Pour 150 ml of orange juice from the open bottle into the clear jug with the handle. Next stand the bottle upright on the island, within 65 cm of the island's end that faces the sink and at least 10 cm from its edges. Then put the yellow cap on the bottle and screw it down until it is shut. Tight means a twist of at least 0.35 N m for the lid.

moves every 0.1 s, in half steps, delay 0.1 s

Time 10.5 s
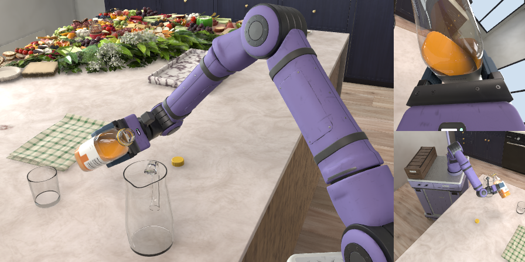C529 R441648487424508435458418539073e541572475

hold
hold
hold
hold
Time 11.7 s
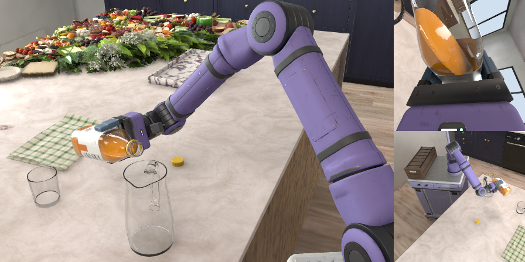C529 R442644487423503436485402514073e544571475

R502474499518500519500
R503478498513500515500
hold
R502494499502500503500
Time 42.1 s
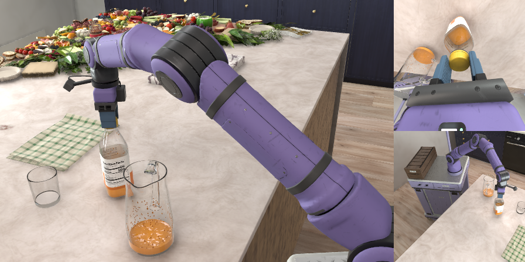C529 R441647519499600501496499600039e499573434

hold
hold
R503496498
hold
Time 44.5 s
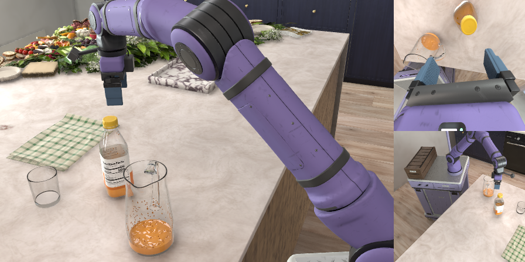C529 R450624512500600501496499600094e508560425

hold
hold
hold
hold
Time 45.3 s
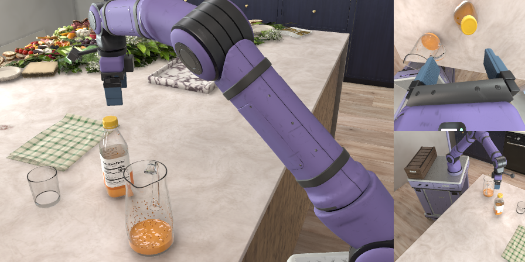C529 R450624512500600501496499600094e508560425

hold
hold
hold
hold
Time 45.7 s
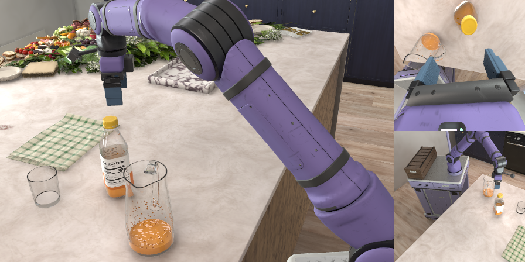C529 R450624512500600501496499600094e508560425

hold
hold
hold
hold
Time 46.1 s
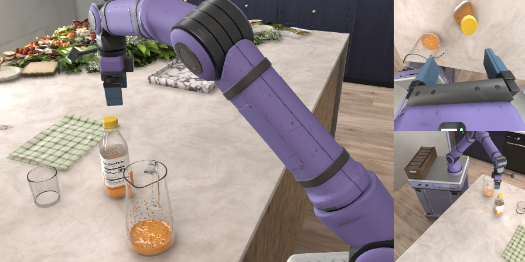C529 R450624512500600501496499600094e508560425

hold
hold
hold
hold
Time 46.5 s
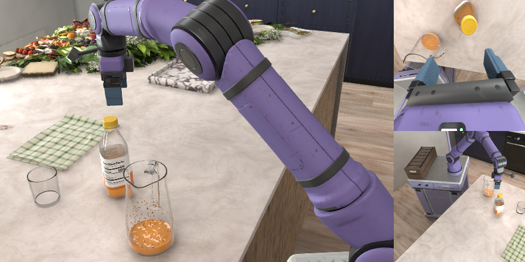C529 R450624512500600501496499600094e508560425

hold
hold
hold
hold
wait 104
done
